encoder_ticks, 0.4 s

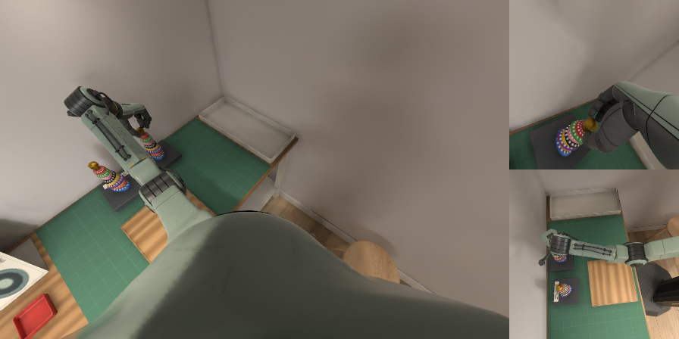R joints -39 52 67 -29 -94 44, 722 401 213, 0 0 -100, 97 -24 0, 34, tips 20 29 149, 31 82 150, 8 83 149, -13 49 79. Torso joints 615. Base. Camera 99 -9 780, 53 -7 -84, -13 -99 0
1610,2641,2811,1722,981,2551,34,20,29,149,31,82,150,8,83,149,-13,49,79,615,0,0,2048

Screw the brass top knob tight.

1612,2637,2821,1744,996,2505,29,20,32,148,31,82,150,8,82,149,-13,49,79,615,0,0,2048
